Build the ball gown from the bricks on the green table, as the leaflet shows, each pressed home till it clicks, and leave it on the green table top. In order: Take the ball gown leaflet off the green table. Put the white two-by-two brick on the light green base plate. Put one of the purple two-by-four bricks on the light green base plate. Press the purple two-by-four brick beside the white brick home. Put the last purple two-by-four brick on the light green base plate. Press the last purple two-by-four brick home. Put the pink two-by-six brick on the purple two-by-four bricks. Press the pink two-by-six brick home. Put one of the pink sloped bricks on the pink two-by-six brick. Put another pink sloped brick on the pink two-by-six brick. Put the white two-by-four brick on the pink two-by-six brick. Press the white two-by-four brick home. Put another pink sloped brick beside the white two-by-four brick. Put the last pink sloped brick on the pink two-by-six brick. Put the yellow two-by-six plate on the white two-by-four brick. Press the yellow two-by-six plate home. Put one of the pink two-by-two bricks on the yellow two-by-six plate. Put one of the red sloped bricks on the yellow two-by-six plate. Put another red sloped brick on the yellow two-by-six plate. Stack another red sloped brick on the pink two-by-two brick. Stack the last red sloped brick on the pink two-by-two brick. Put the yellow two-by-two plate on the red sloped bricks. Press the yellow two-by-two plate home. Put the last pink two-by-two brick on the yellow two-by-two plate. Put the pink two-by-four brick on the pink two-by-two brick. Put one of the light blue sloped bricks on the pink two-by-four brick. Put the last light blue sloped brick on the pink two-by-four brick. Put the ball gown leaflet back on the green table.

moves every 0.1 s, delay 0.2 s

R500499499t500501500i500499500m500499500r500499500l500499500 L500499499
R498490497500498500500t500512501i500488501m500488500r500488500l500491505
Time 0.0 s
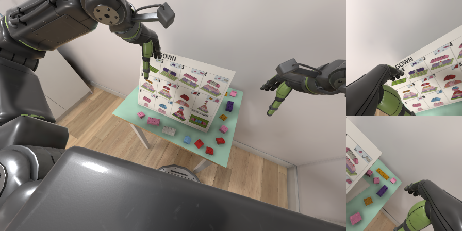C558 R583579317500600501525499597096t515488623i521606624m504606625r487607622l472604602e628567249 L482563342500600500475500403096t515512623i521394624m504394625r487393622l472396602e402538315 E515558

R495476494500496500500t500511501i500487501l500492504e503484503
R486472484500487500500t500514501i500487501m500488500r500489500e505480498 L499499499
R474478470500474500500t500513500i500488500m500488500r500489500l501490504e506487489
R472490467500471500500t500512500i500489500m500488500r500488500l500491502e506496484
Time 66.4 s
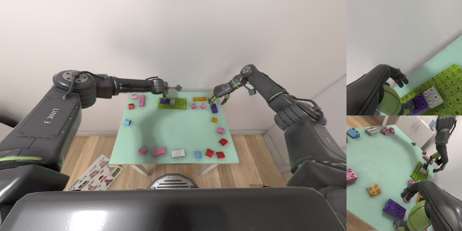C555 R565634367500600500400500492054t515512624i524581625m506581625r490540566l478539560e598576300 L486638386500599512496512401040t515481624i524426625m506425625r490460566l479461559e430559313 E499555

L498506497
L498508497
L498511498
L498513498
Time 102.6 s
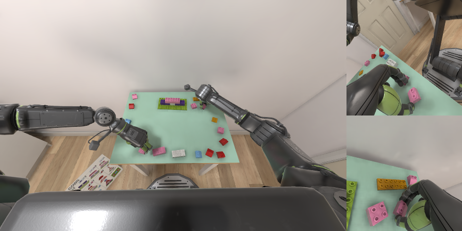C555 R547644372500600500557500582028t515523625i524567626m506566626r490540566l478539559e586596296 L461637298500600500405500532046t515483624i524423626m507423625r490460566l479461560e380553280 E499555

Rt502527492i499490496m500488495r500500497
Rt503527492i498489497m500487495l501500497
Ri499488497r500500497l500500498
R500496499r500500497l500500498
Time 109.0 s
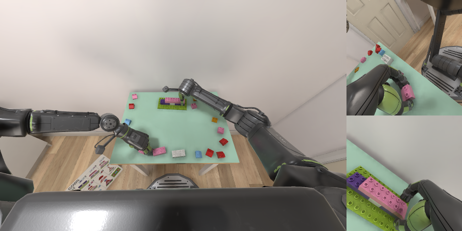C555 R513636377501600501500499600053t515512624i524580625m507580625r490540559l478540553e573591304 L461646298500600500405500530029t515477625i524433626m507432626r490460566l479461560e382557282 E499555

R498469473499469501500r500500502 Lt502478494i499511497m499507497r500500497l500500497
R499477468499464501500r500500502e534487493 Lt503472491i498514495m499511495l501500497
R499484467499463501500r500500502 Lr500500497
R498490467499462500500r500500502 Lt502474492i498514496m500511496r500500497l501499497
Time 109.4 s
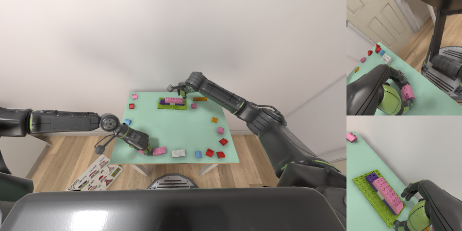C555 R512623367500600502461499592054t515512625i524581625m507581625r490540563l478540559e586586303 L461646298500600500405500530026t515475624i524434626m506433625r490460564l479461558e382558282 E499555

R497493467499462500500r500500502
R497494467499462501500r500500502 Lr500500497
R497495467499462501500 Lr500500497l500500498
R497495467499462501500
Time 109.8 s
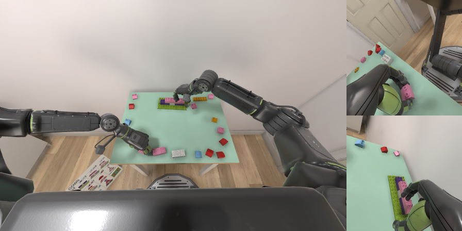C555 R511620351500600501413499550054t515512625i524581625m507581625r490540565l478540559e595583299 L461646298500600500405500530026t514475624i524434626m507433625r491460560l479460555e382558282 E499555

R497495467499462500500 Lr500499497l500500498
R497495467499462500500
R497495467498462500500
R497495467498463500500 Lt503474492r499499499l500499499
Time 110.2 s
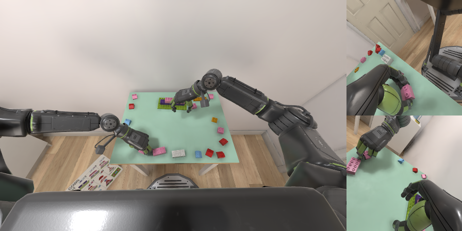C555 R510618338500600501400500502054t515512625i524581625m507581625r490540566l478540559e596581300 L461646298500600500405500530026t514475624i524434626m507433625r491460557l479460553e382558282 E499555

R497495466499462500500
R497495466499462500500
R496495467499462500500 Lr500498499l500499499
R497495467499462500500e482497511
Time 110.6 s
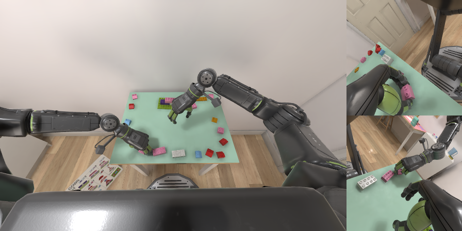C555 R509616324500600501415500448054t515512625i524581625m507581625r490540566l478540559e591581303 L461646298500600500405500530026t514475624i524434626m507433625r490459557l479459552e382558282 E499555

R497495466499463500500e481496511
R497496466499463500500e478497511
R497497466499462499500
R497500467500463499500e475494511
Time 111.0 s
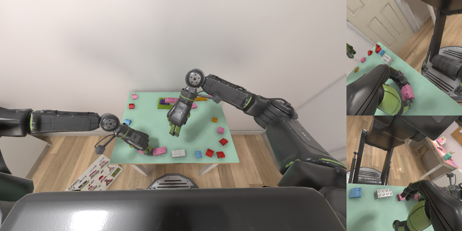C555 R508615309499600500457500410054t515512625i524581625m507581625r490540566l478540559e583580307 L461646298500600500405500530026t514475624i524434626m507433625r490457556l478458551e382557282 E499555

R497504469500466500500e480485512
R499510476500474500500e486486509
R500514484500483500500e489496504
R501510492499491500500e493501501
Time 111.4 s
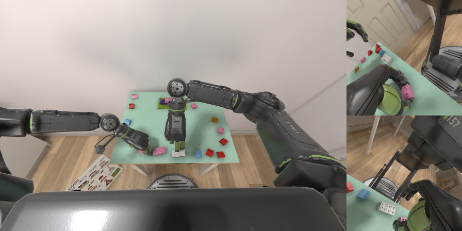C555 R507617297500600501506501400054t515512625i524581625m507582625r490540566l478540559e574575312 L461646298500600500405500530026t514475624i524434626m507433625r490457556l478458551e382557282 E499555

hold
hold
hold
L502485503500497500500t504474492i498515495
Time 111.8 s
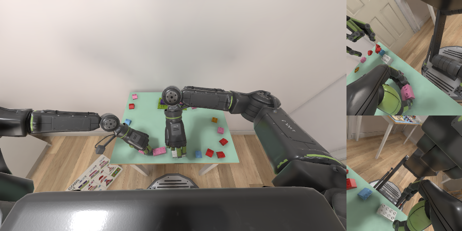C555 R507620295500600500514500401054t515512625i524581625m507581625r490540566l478540559e572576312 L461646298500600500405500530026t514475624i524434626m507433625r490457556l478458551e382558282 E499555

L503470510500493500500
L507466527500481500500e499481500
L511470544500470500500e506478508
L514479553500465500500e512482515
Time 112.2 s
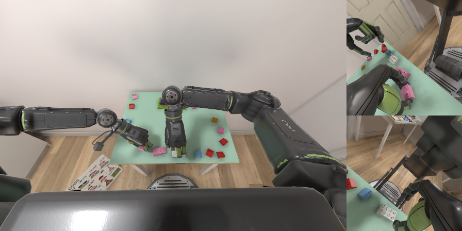C555 R507620295500600500513500401054t515512625i524581625m507582625r490540566l478540559e572576312 L463636304500600500401500516026t515475624i524434626m507433625r490457556l478458551e381552281 E499555

L514488553500464500500e517483520
L513495551499465500500e518488521
L512497547500469500500e515506517
L512499547500468500500e512521514
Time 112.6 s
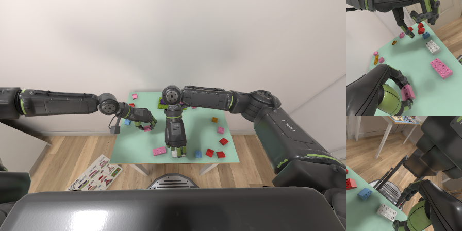C555 R507620295500600500513500401054t515512625i524581625m507581625r490540566l478540559e572576312 L468631327501600499407500464026t515475624i524434626m507433625r490457556l478458551e388545289 E499555

L512498552501464500500
L514498556501462500500
L515499558501461500500
L515502557501461500500
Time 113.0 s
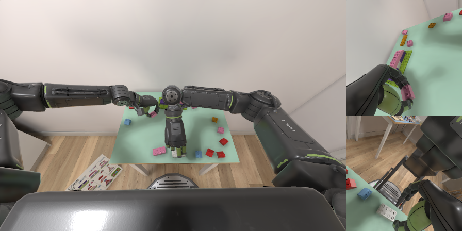C555 R507619295500600500513500401054t515512625i524581625m507581625r490540566l478540559e572575312 L474629354501600499443500418026t515475624i524434626m507433625r490457556l478458551e396552297 E499555

L514505556501461501500e548515527
L512510549500466501500
L509516535501475500500
L505517518501486500500
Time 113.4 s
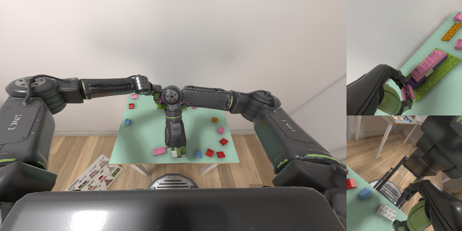C555 R506620295500600500513500401054t515512625i524581625m507581625r490540566l478540559e572576312 L478632375502600500488500401026t515475624i524434626m507433625r490457556l478458551e415559308 E499555

L501509506501494501500
L500502500
hold
hold
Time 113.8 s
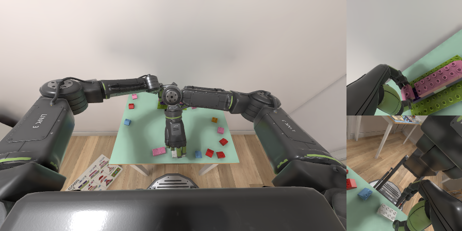C555 R506620295500600500513500401054t515512625i524581625m507581625r490540566l478540559e572576311 L479636380501600501501501400026t515475624i524434626m507433625r490457556l478458551e421563310 E499555

hold
hold
L502500498
L504501497500501501500
L505502497501501501500
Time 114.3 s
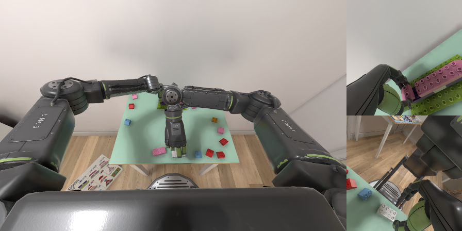C555 R506620295500600500513500401054t515512625i524581625m507581625r490540566l478540559e572576312 L480637379501600501501501400026t515475624i524434626m507433625r490457556l478458551e421564310 E499555

L505502498501501501500
L504502498
L503502500
L502503500
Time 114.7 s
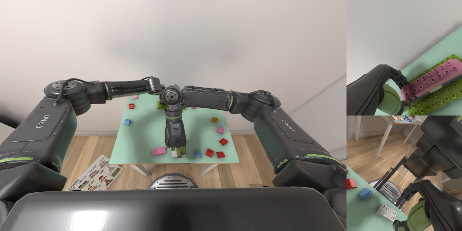C555 R506620295500600500513500401054t515512625i524581625m507581625r490540566l478540559e572576312 L482638379500600502499502400026t515475624i524434626m507433625r490457556l478458551e423564310 E499555

L502502500
L501502500
L501503500
L501504500
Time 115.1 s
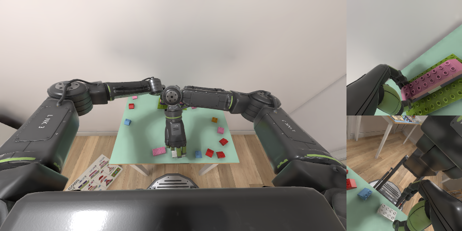C555 R506620295500600500513500401054t515512625i524581625m507581625r490540566l478540559e572576312 L482639380500600502499502400026t515475624i524435626m507433625r490457556l478458551e424565310 E499555

L500506500
L500508499
L500509499
L500509499
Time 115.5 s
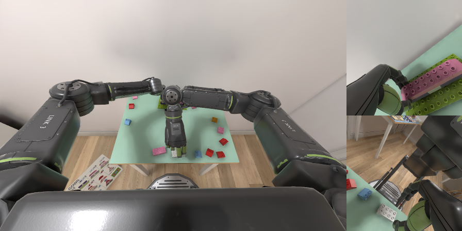C555 R506620295500600500513500401054t515512625i524581625m507581625r490540566l478540559e572576312 L483640380500600502499502400026t515475624i524435625m507434625r490457556l478458551e425566311 E499555

L500510499
L500512498
L500500500500500500500
L500499499
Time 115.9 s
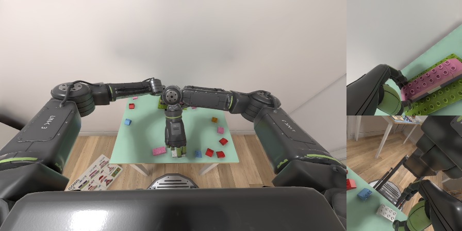C555 R506620295500600500513500401054t515512625i524581625m507582625r490540566l478540559e572576313 L483640381500600503499503400026t514476624i524436625m507434624r490457556l478458551e425567311 E499555

hold
hold
hold
hold
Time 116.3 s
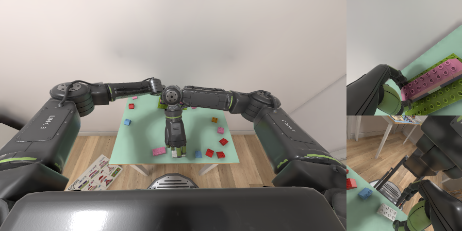C555 R506620295500600500513500401054t515512625i524581625m507582625r490540566l478540559e572576312 L483640380500600503499503400026t514475624i524435625m507434625r490457556l478458551e424566310 E499555

L500500498499500501500
hold
L500500498500500500500
hold
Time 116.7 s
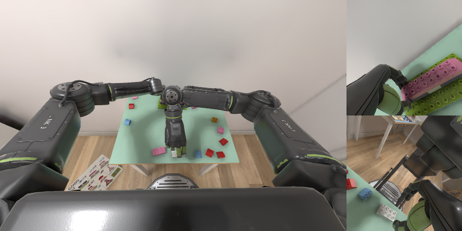C555 R506620295500600500513500401054t515512625i524581625m507582625r490540566l478540559e572576312 L483640380499600502499502400026t515475624i524435625m507434625r490457556l478458551e425566310 E499555

hold
R501515498 L500499498t501486497i499507498m499506498
R502530496 Lt499500500i500501500m500501500
R502534495 L500498499t500502500i500498500m500498500
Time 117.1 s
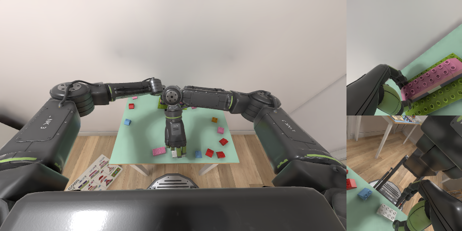C555 R507622295500600500513500401054t515512625i524581625m507581625r490540566l478540559e572577311 L483640380499600502499502400026t515476624i524435625m507434625r490457556l478458551e424566310 E499555

R502530496 Lt500504500i500496500m500496500
R501518497501500500500 Lt500509500i500488500m500489500r500501502l500501501
R500505498 L500496500500501500500t501513500i500485500m500487501r500503503l501503503
L495486501500504501500t501508500i500489500r500502506l501502505
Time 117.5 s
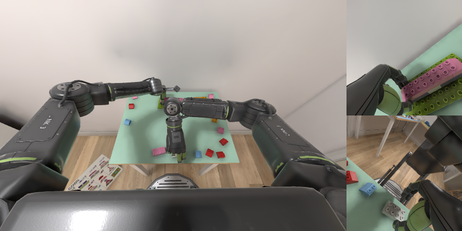C555 R507635293500600500513500401054t515512625i524581625m507581625r490540566l478540559e572583308 L482640380499600502499502400036t514481625i524430626m507429625r490457556l478459551e424566310 E499555

L487476503501510503500m500495500r500501504
L471476506501521506500t500499500l500500502
L458483509501530508500r500499504l500500502e470481491
L455490510503531508500e472484490
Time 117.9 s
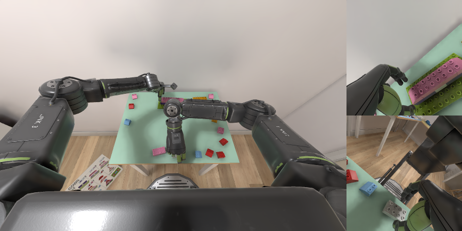C555 R507635293500600500513500401054t515512625i524581625m507581625r490540566l478540559e572583308 L473631382493600503476501403054t515488625i524419626m507419625r490459561l479461556e417561309 E499555

L459496509504529507500e479489492
L463499507504527507500r500500502l500500502e484496493
L467497507505525506500r500501501
L468498506505524505500
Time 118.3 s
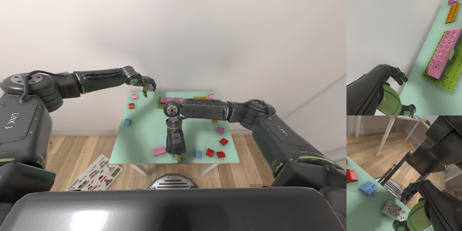C555 R507634293500600500513500401054t515512625i524581625m507581625r490540566l478540559e573583308 L457630386486598511441501419054t515488625i524419626m507419625r490459565l478461558e407555304 E499555

L469501505505524505500l501500501
L468502506506524505500e493528492
L467504507506525504500e499533491
L468508506506523504500e506530497
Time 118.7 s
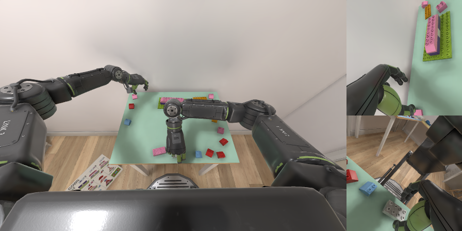C555 R507635293500600500513500401054t515512625i524581625m507581625r490540566l478540559e573583308 L443630390485596524417501445054t515488625i524419626m507419625r490460566l479461559e402563300 E499555

L476514504505518503500
L485515502504513502500
L494508501
hold
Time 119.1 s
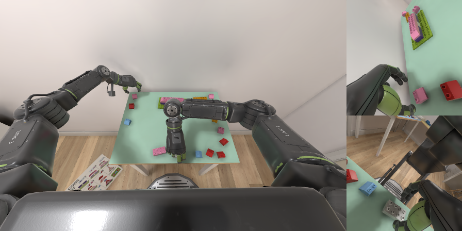C555 R507634293500600500513500401054t515512625i524581625m507581625r490540566l478540559e573583308 L431636392490594533405500470054t515488625i524419626m507419625r490460566l479461559e405573299 E499555

L501498499
hold
hold
hold
L501498498
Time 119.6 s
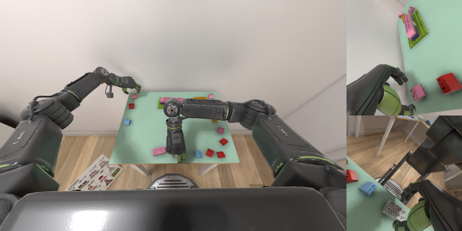C555 R507635293500600500513500401054t515512625i524581625m507581625r490540566l478540559e573583308 L431637392490593534404500471054t515488625i524419626m507419625r490460566l479461559e406573300 E499555

L501497498
hold
hold
hold
R501509500t500505500i500495500m500495500
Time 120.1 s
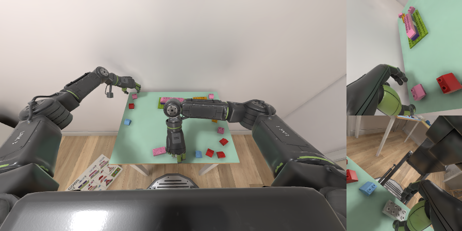C555 R507635293500600500513500401054t515512625i524581625m507581625r490540566l478540559e573583308 L431636392490593534404500471054t515488625i524419626m507419625r490460566l479461559e405573299 E499555

R502518500
R502520499t500505500i500495500m500495500
R501517499500500500500t500504500i500495500m500495500
R500510499t500504500i500496500m500495500
